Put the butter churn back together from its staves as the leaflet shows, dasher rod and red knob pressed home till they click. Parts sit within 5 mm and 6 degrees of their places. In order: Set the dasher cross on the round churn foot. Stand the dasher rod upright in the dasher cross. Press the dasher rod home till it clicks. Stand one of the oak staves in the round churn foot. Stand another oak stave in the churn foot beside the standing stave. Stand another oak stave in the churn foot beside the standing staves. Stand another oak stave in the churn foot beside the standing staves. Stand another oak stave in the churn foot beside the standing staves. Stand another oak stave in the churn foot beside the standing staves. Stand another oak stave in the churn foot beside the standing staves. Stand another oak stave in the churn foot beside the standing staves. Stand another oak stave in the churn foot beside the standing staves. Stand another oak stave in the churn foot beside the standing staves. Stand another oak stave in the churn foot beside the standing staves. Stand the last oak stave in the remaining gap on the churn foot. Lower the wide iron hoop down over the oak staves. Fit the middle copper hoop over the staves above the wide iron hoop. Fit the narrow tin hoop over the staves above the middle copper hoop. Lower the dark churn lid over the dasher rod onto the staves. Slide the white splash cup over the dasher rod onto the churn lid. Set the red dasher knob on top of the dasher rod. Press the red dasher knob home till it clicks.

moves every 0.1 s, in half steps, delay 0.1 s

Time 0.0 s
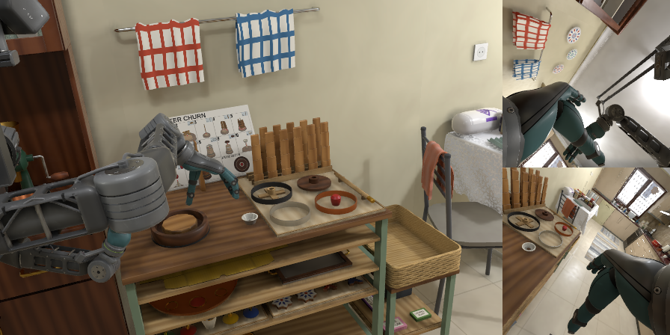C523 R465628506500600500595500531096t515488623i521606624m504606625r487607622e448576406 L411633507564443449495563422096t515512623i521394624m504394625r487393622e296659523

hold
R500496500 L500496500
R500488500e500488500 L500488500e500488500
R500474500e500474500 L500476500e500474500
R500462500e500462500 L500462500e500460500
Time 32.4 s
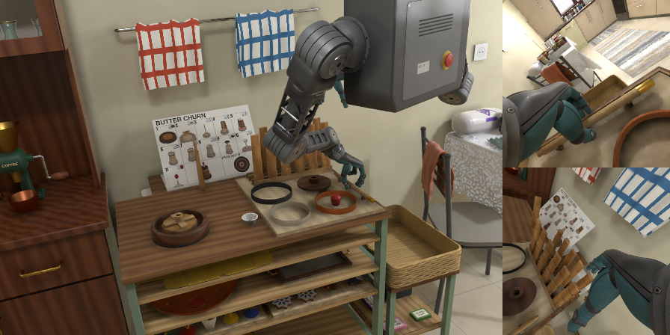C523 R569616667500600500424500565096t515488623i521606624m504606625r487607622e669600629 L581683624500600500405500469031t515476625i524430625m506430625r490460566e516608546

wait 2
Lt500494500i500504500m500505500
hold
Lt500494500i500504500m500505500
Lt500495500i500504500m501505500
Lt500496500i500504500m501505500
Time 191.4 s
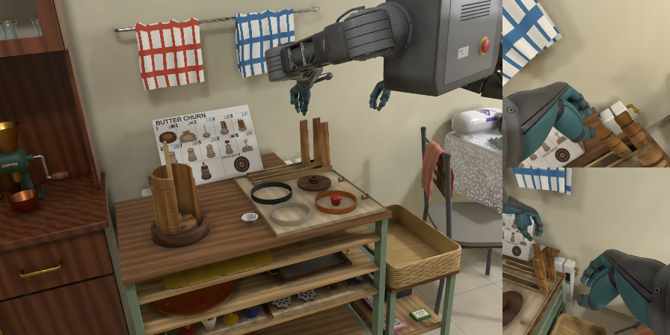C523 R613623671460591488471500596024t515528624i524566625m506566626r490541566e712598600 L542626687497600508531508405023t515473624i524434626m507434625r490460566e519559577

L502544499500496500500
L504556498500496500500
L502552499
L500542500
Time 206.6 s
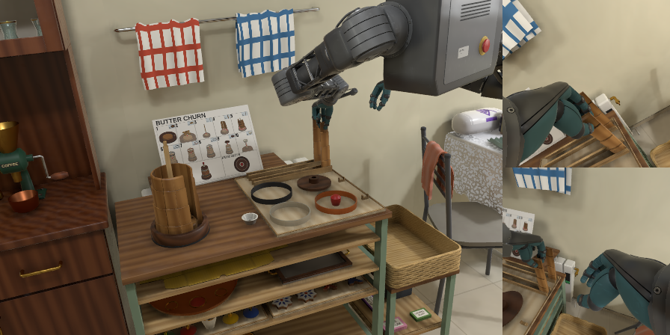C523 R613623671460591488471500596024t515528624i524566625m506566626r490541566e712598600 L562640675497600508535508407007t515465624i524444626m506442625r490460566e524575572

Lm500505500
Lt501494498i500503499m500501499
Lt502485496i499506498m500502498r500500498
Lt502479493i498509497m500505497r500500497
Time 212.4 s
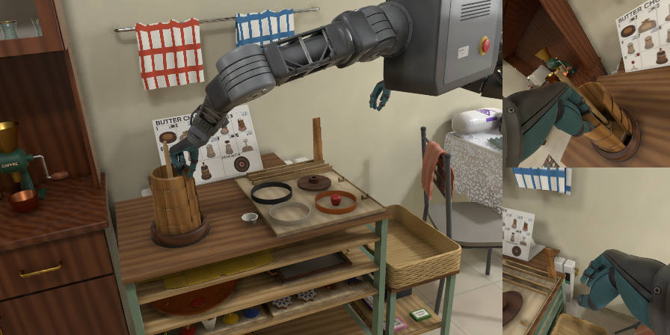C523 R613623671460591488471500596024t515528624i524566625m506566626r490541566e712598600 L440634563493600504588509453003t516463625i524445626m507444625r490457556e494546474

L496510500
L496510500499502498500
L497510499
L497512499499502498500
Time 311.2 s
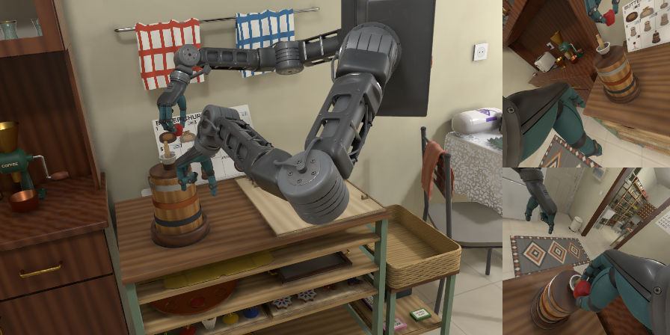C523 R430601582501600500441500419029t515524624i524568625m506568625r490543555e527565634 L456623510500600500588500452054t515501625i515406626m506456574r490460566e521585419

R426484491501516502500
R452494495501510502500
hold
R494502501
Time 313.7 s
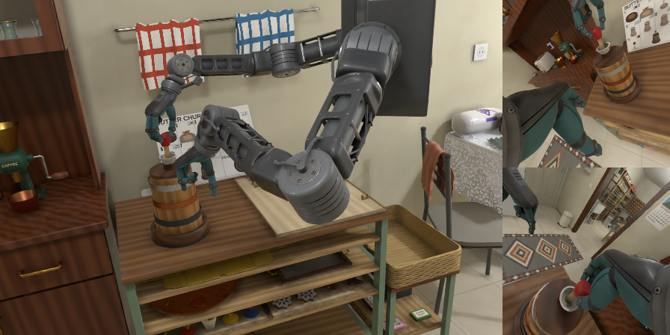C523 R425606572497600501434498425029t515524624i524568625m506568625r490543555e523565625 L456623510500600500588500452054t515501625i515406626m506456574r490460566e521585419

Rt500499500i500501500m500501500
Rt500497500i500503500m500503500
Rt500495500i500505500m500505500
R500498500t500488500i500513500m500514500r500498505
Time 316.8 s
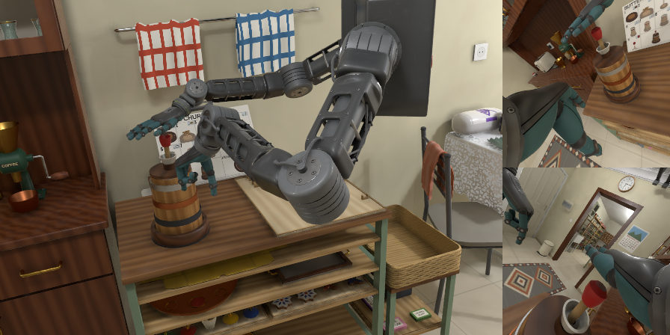C523 R421615566471590467440456433030t555604574i527643596m504654602r483645597e533584628 L456623510500600500588500452054t515501625i515406626m506456574r490460566e521585419

R499520498499500503500
hold
Rt501500500
hold
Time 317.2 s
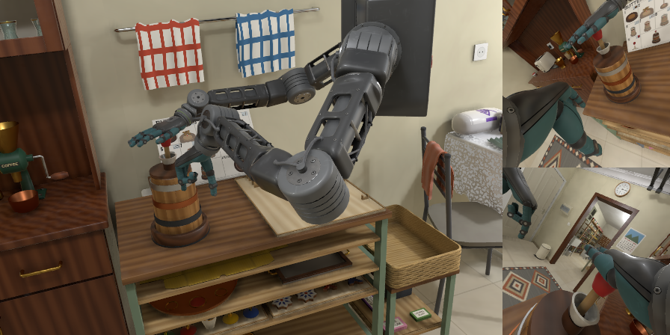C523 R421620565468588465442453434030t556604574i527643596m504654602r483645597e534587626 L456623510500600500588500452054t515501625i515406626m506456574r490460566e521585419

Rt499500500
R500506500t497501500
R500512500t496501500
R500514500t499501500
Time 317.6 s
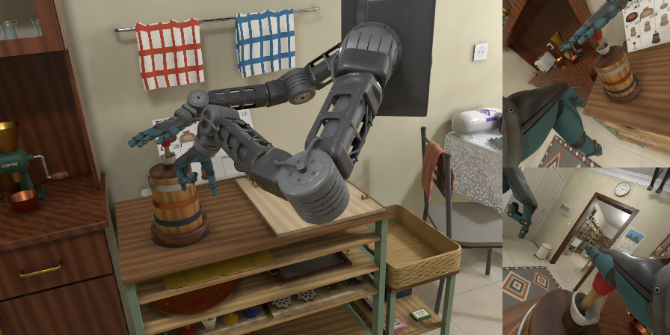C523 R421621566469588465441453434030t555604574i527643596m504654602r483645597e534588626 L456623510500600500588500452054t515501625i515406626m506456574r490460566e521585419

R500514500
R500516500
R502520499t501500500
R502524499
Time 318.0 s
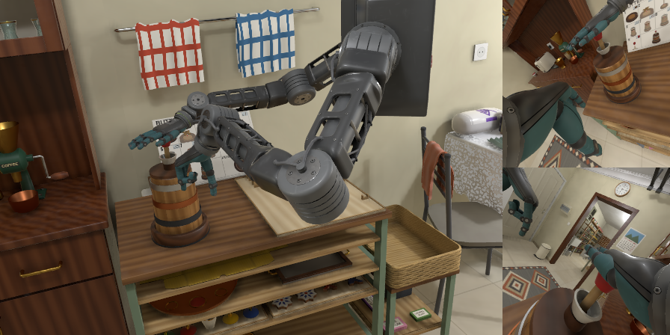C523 R421622565468588465442452434030t556604574i527643596m504654602r483645597e534588625 L456623510500600500588500452054t515501625i515406626m506456574r490460566e521585419

R503526501
R503528503t501499500
R505530502t500500501
Rt499500500
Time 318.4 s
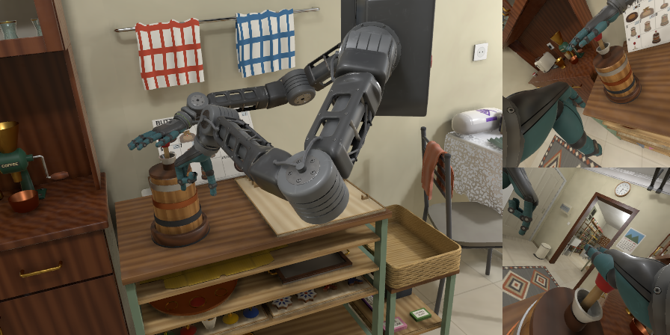C523 R420622565468588465442452434030t557603574i527643596m504654602r483645597e534588624 L456623510500600500588500452054t515501625i515406626m506456574r490460566e521585419

R507530501
Rt498501500
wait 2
R504490500
R507474501
R511436500
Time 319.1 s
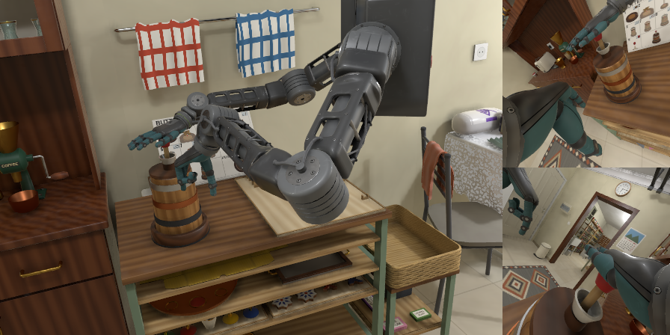C523 R421622565468588466441453434030t555604574i527643596m504654602r483645597e534588625 L456623510500600500588500452054t515501625i515406626m506456574r490460566e521585419

R517406499
R543396494t501500500
R571414488e531482571
R598438483
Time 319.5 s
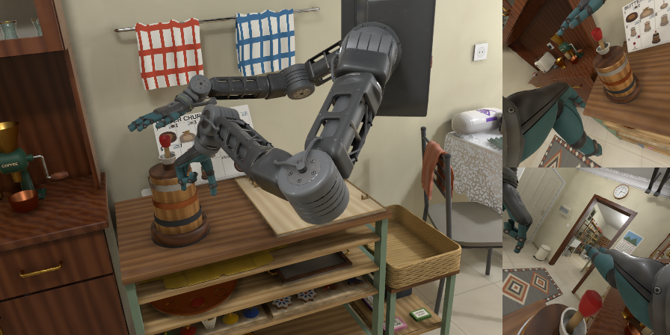C523 R425606565468588465441453434030t555604574i527643596m504654602r483645597e535584632 L456623510500600500588500452054t515501625i515406626m506456574r490460566e521585419

R602452484
R587468484t501500500
R562478488499500498500
R533488494
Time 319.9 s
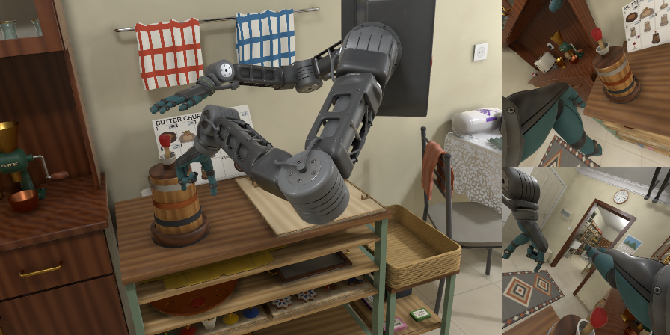C523 R444595561468588465441453434030t556604574i527643596m504654602r483645597e544584645 L456623510500600500588500452054t515501625i515406626m506456574r490460566e521585419

Rt497501500
R502500499t496501500
Rt497501500
Rt501500500
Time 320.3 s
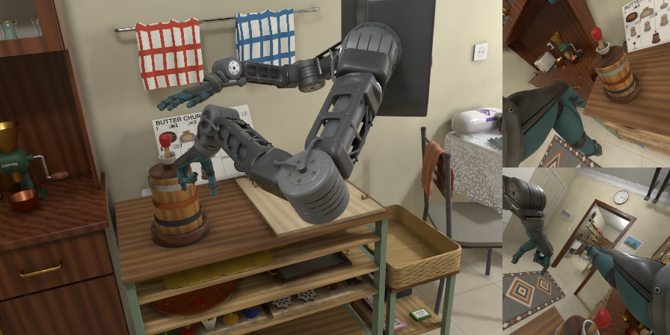C523 R448594561469588465441453434030t555604574i527643596m504654602r483645597e546584647 L456623510500600500588500452054t515501625i515406626m506456574r490460566e521585419

Rt503499500
Rt501499500
hold
hold
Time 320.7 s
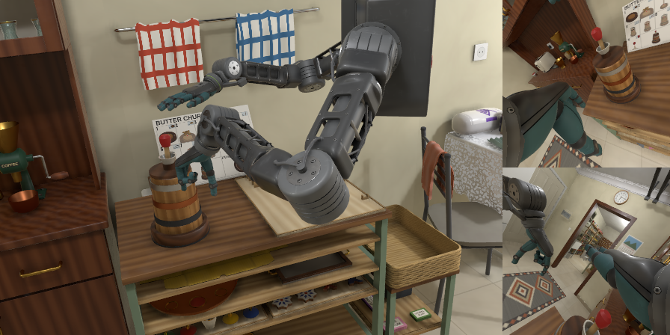C523 R448594561469588465441453434030t556604574i527643596m504654602r483645597e546584647 L456623510500600500588500452054t515501625i515406626m506456574r490460566e521585419

hold
hold
hold
hold
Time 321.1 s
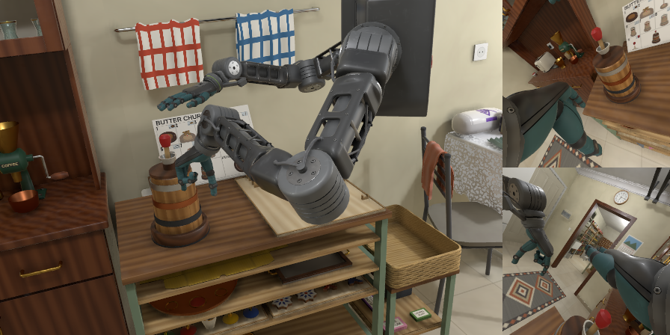C523 R448594561469588465441453434030t555604574i527643596m504654602r483645597e546584647 L456623510500600500588500452054t515501625i515406626m506456574r490460566e521585419

hold
hold
hold
hold
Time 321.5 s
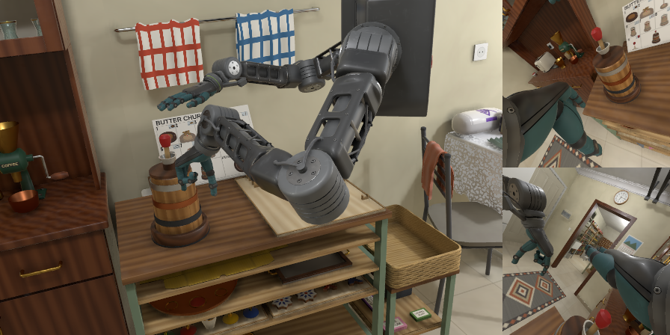C523 R448594561469588465441453434030t555604574i527643596m504654602r483645597e546584647 L456623510500600500588500452054t515501625i515406626m506456574r490460566e521585419

done
